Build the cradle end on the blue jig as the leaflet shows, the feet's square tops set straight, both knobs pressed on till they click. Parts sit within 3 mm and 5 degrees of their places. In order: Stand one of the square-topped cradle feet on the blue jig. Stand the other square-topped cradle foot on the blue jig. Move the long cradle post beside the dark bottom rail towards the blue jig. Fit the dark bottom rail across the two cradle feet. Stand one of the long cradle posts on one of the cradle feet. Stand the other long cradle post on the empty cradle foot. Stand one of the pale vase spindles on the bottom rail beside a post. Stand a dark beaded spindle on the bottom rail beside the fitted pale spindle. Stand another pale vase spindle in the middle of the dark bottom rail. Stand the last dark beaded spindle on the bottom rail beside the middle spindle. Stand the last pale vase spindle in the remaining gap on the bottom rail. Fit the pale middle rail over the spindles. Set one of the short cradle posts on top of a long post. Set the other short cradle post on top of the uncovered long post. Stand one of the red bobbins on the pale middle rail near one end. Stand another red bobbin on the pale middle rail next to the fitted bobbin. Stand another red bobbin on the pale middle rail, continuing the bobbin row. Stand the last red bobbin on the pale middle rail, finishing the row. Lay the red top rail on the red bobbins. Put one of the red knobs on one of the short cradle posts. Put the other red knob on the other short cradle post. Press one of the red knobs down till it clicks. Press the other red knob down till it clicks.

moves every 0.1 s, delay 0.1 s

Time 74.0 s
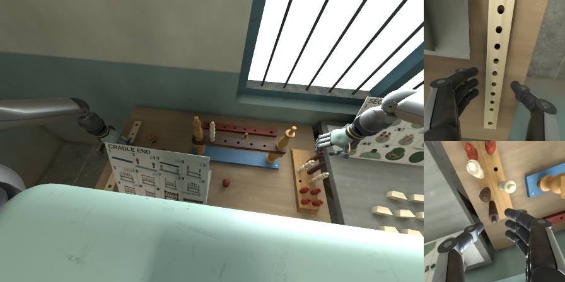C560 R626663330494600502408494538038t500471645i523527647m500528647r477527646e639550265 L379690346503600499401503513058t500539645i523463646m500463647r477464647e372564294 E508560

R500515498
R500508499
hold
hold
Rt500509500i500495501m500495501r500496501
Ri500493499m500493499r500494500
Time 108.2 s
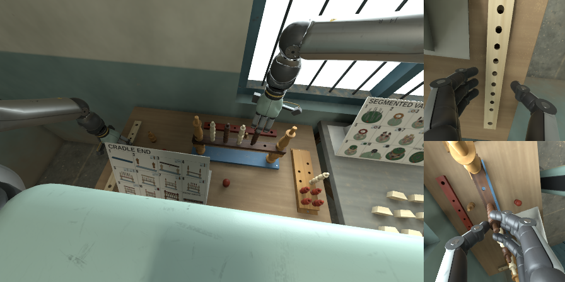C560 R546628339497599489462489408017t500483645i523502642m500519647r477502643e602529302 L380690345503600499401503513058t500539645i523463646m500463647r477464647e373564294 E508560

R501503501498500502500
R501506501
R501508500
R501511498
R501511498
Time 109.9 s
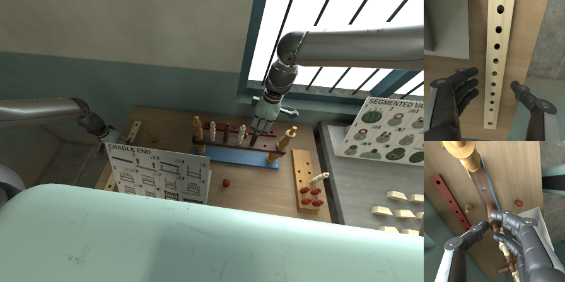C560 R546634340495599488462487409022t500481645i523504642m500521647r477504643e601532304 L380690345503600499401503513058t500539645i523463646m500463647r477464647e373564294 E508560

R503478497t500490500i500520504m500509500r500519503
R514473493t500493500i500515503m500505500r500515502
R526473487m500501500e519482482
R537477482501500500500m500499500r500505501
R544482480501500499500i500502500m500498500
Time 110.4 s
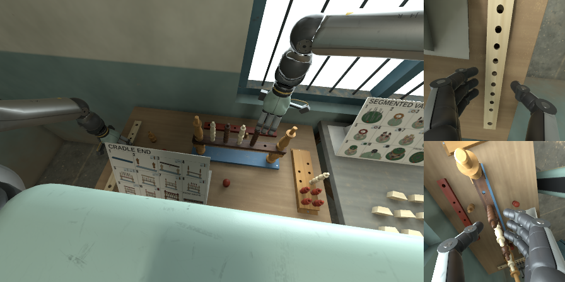C560 R552623337495599488462487409042t500471645i523526646m500530646r477525646e607526298 L380690345503600499401504513058t500539645i523463646m500463647r477464647e373564294 E508560

R546487479m500498500e529488470
R546491479e526486468
R544499479501500499500e526496469
R543509479e527508471
R541519480e524516476
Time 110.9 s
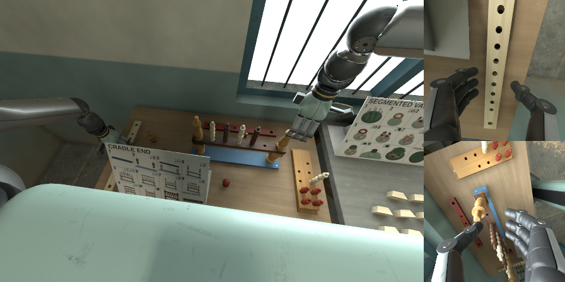C560 R575618327496599490462489408040t500470645i523527646m500528646r477528647e623521281 L380690345503600499401503513058t500539645i523463646m500463647r477464647e372564294 E508560

R539526482501500500500e522520477
R538530483
R538530482501500499500
R537529482
R536529482501500499500
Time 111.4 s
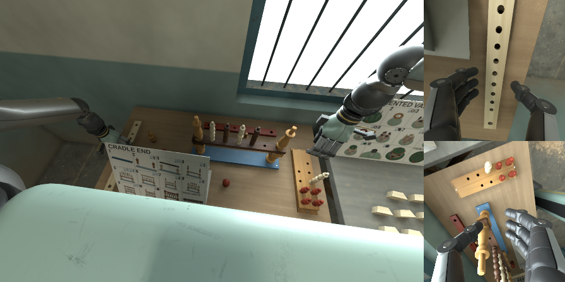C560 R596632317496600491462490408040t500470645i523528646m500528646r477528647e636531267 L379690346503600499401503513058t500539645i523463646m500463647r477464647e372564294 E508560

R537530482501500499500
R536529483e512525477
R535529484501500499500e511524477
R531527486e508522481
R521523490
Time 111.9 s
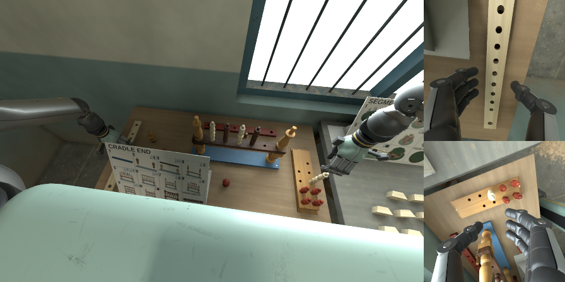C560 R616648309497600492462492408040t500470645i523528646m500528646r477528647e643543254 L379690346503600499401503513058t500539645i523463646m500463647r477464647e372564294 E508560

R511519494501500500500
R503510498
hold
hold
hold
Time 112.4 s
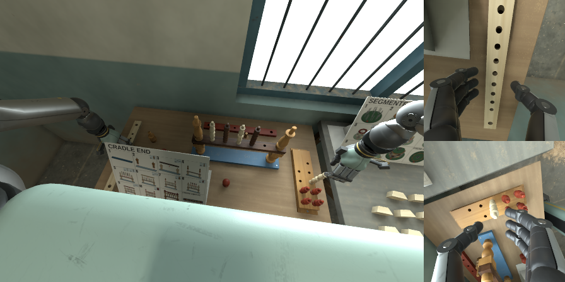C560 R622656306497600493462493408040t500470645i523528646m500528646r477528647e644548250 L379690346503600499401503513058t500539645i523463646m500463647r477464647e372564294 E508560

hold
hold
hold
R499500499
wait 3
R500507498t500502500r500499500e500507503
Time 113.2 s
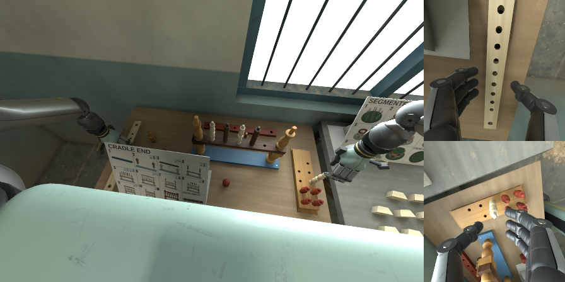C560 R622656306497600493462493408040t500470645i523528646m500528646r477528647e644548250 L380690346503600499401503513058t500539645i523463646m500463647r477464647e372564294 E508560

R500515498t500505499i500498500m500498500r500497499e499512504
R501520498t500501500i500499500m500499500r500499500
R501521499
R500519498
R499514499
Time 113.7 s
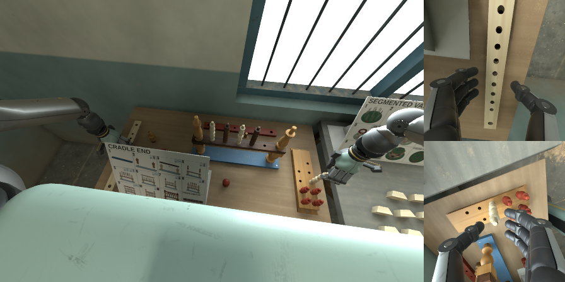C560 R622665306497600493462492408037t500472645i523527646m500527646r477526647e643552252 L379690346503600499401503513058t500539645i523463646m500463647r477464647e372564294 E508560

R500508499
hold
hold
hold
Rt500508500i500496501m500496501r500496501
Ri500493499m500493499r500493499
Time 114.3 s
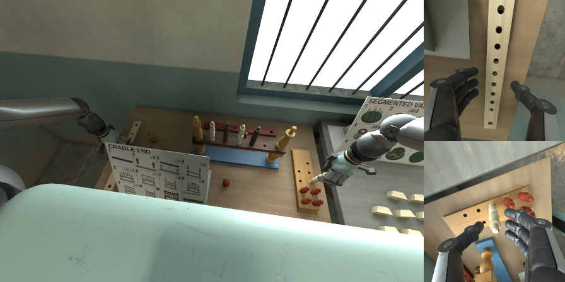C560 R622669306497600493462493408038t500472645i523527646m500527646r477527647e643553254 L379690346503600499401503513058t500539645i523463646m500463647r477464647e372564294 E508560

Rt500508500i500493499m500493499r500493499
Rt500506500i500492498m500492498r500492498
Ri500493499m500494499r500493499
Ri500494499m500494499r500493499
Rt500502500i500494499m500494499r500494499
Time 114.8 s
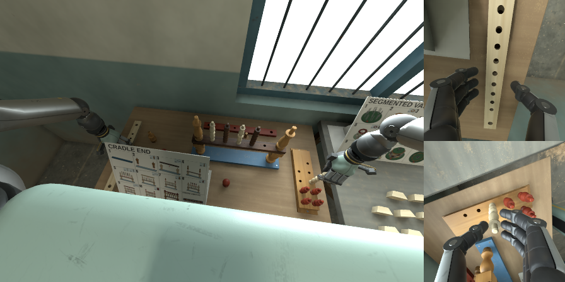C560 R622669306497600493462493408020t500481645i523517645m500519645r477518646e643553254 L379690346503600499401503513058t500539645i523463646m500463647r477464647e372564294 E508560

Rt500503500i500494499r500494499
Rt500505500i500494499m500494500r500494499
Rt500507499i500494499m500494499r500494498
Rt500507498i500494499r500494498
Rt500508497i500494498r500494498
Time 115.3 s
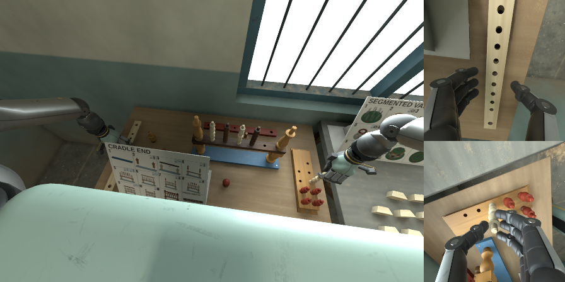C560 R622669306497600493462493408018t500481646i523509644m500517646r477509644e643553254 L380690346503600499401503513058t500539645i523463646m500463647r477464647e372564294 E508560

R500498499
R500488499
R497476501
R487468504
R476464507
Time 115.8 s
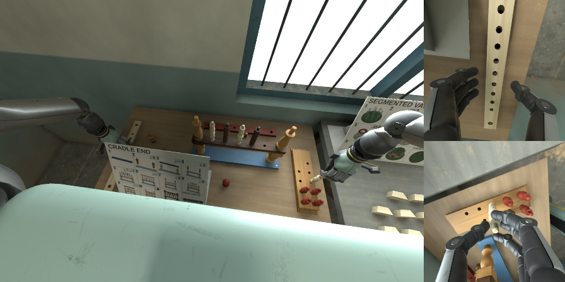C560 R621664306497600493462493408017t500483645i523503642m500518647r477503642e643552252 L379690346503600499401503513058t500539645i523463646m500463647r477464647e372564294 E508560

R466466509499500500500
R459470509
R456472506e490487526
R455472504499500500500
R455472504e486481530
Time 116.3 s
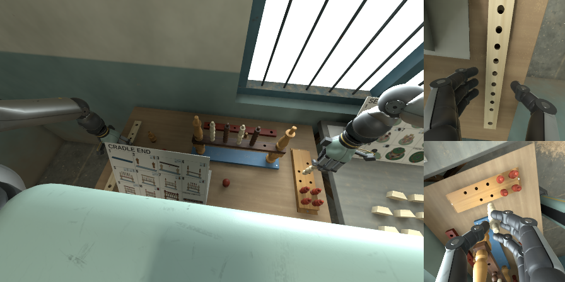C560 R603647310498600493462492408017t500483645i523503642m500518647r477503642e641547259 L380691346503600499401503513058t500539645i523463646m500463647r477464647e373564294 E508560

R456473504498500501500e484477531
R456471507e480471532
R458472510e475473533
R460473516499500500500e474477533
R462475523e468474534
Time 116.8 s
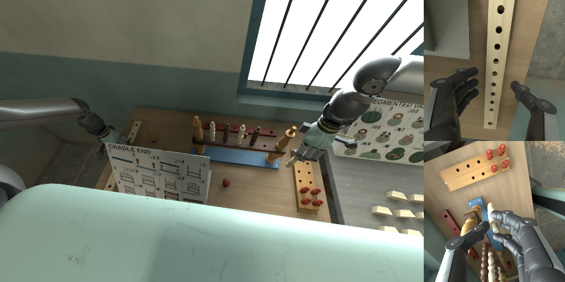C560 R579632314498600491462491408017t500483645i523503642m500518647r477503642e632534275 L380690346503600499401503513058t500539645i523463646m500463647r477464647e372564294 E508560

R467480531499500501500e464477534
R472485538
R479493538499500501500
R487499533
R494508522
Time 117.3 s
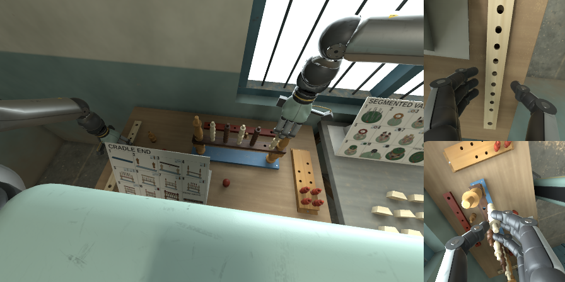C560 R562622332497599489462489408017t500483645i523503642m500518647r477503642e615525292 L380690345503600499401503513058t500539645i523463646m500463647r477464647e373564294 E508560

R499513509
R501510501
R501503499
hold
hold
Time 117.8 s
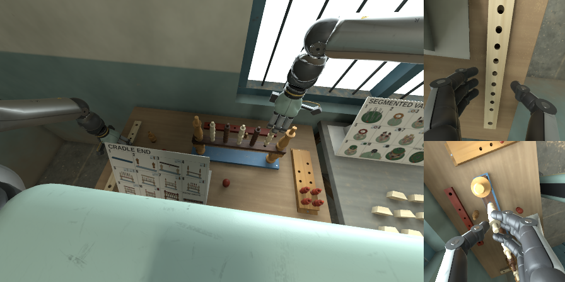C560 R560627338497599489462488408017t500483645i523503642m500518647r477503642e610527296 L380690345503600499401503513058t500539645i523463646m500463647r477464647e372564294 E508560

R502504498 L500507499
R503508497501500501500 L500514498
R503510498 L501519497500500501500
R502510499 L501519497
R501511499 L501518497
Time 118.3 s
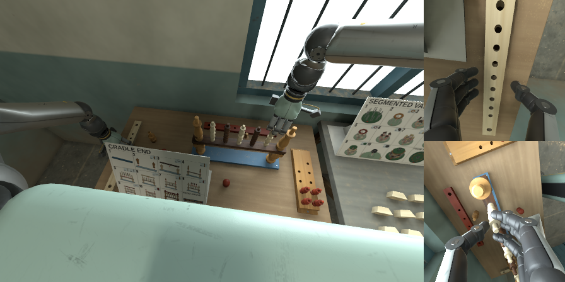C560 R561630338496599490462489408017t500483645i523503642m500518647r477503642e611529296 L379696345503600499401503513058t500539645i523463646m500463647r477464647e375567296 E508560

R501511498 L500514499
R501507498 L501507499500500500500
hold
hold
hold
